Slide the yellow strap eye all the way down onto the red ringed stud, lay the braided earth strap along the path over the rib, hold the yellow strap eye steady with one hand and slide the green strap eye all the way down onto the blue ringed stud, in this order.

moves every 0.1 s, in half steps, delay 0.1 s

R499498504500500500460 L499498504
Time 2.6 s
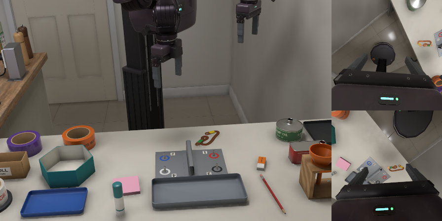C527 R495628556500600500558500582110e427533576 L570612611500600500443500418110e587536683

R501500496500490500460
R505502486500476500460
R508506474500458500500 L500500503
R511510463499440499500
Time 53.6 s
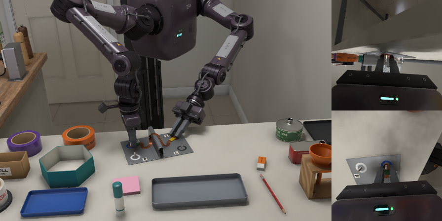C527 R462681542500600500473500596015e415567582 L497679551446550432578501438015e572614658

hold
hold
R500498503500500500510 L500498503500500500511
R500498503500500500509
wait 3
R500498503
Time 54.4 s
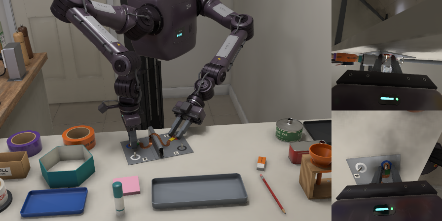C527 R462681542500600500473500596024e415567582 L498679551446550432578501438026e572614658

hold
hold
hold
hold
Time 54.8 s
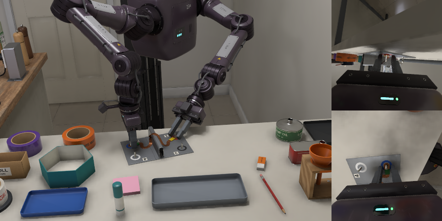C527 R462681542500600500473500596024e415567582 L498679551446550432578501438026e572614658

R500494503 L500496503
R500480503 L502492507
R500462503 L506486511
R500442503 L509478514
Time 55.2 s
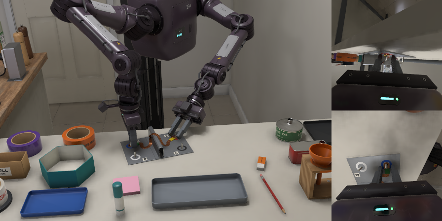C527 R462679542500600500473500596024e415567582 L498678551446550432578501438026e573614658

R503436500500506500516 L512472517
R513450496500524500500 L513472518
R521468493500542500500 L517476522
R525484488500554500500 L523474531
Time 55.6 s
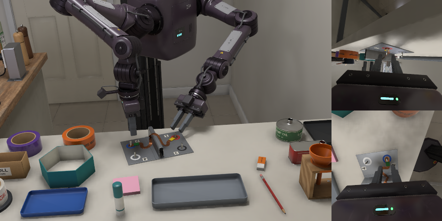C527 R464667542500600499481501598024e414563586 L500673554446550432578501438026e577610660

R528494485500562500500 L527472538
R531498485500566500500 L532472542
R532498487500564500500 L530474543
R531498485500564500500e521518467 L530474543
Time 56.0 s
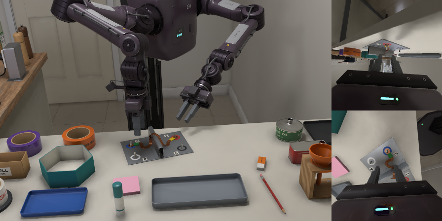C527 R470665538500600500527500596040e415568581 L506668562446550432579501438026e585606667

R531498485500564500500e528500471 L530474543
R530498487500564500500e529500473 L532474542
R531498485500566500500e526506473 L532474542
R531496485500566500500e528504474 L530474543
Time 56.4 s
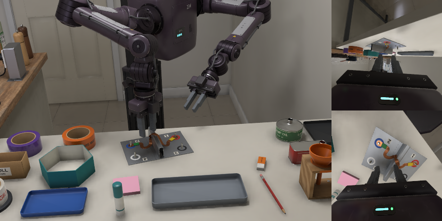C527 R477665535500600500569500572040e420570575 L513662571446550432579501438026e593601676

R528496488499560499500e525506477 L527476541
R523498491499548499500e521504481 L522480532
R514498494500532500500e518498487 L514486522
R507498498500516500500e511502491 L506494511
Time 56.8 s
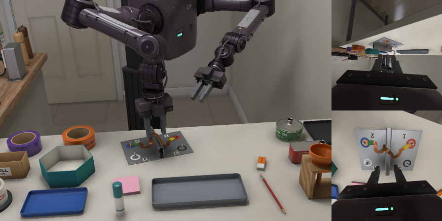C527 R484665531500600500594500534040e425570570 L520657579446550432579501438026e599597685

R501498501 L501498504
hold
hold
R499506504
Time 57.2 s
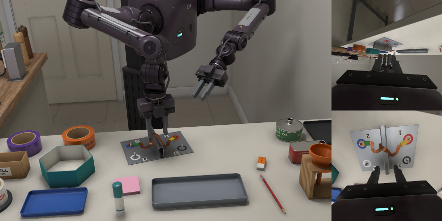C527 R485665531500600500596500527040e427570570 L521657580446550432578501438026e600596686

R500516503
R499526501
R499532501
R499536501499502499500
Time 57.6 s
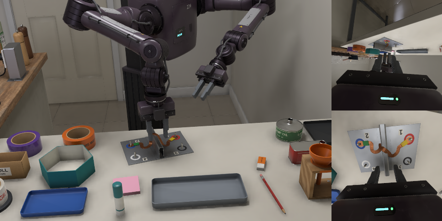C527 R485669531500600500596500528040e427572569 L521657580446550432578501438026e600596686

R499534501
R499528501
R499520501
hold
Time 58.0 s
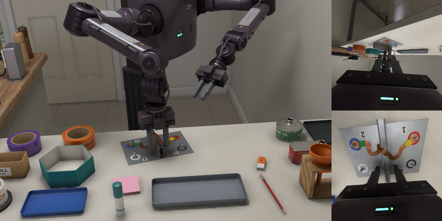C527 R485677530500600500596500527040e427576567 L521657580446550432578501438026e600596686

hold
R499496504500500500460
R499498504
hold
hold
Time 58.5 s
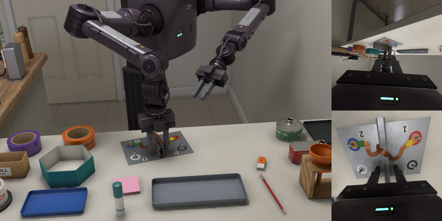C527 R485678530500600500596500527040e427577566 L521657580446550432578501438026e600596686

hold
hold
hold
hold
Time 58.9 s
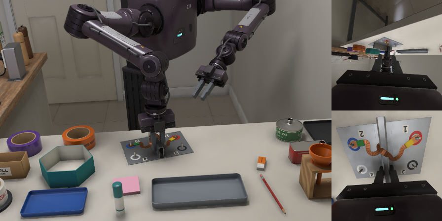C527 R485678530500600500596500527016e427577566 L521657580446550432578501438026e600596686

hold
hold
R508496494500504500500
R517496486500506500500e514528483
R524496476500508500500e524526478
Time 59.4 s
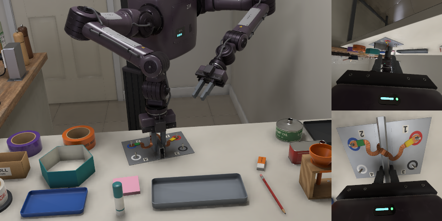C527 R486678529500600500597500526016e428579566 L521656580446550432578501438026e600596686

R528496471499510499500e532512478
R531496468499510499500e545486480
R540496461499512499500e566468478
R550496454499514499500
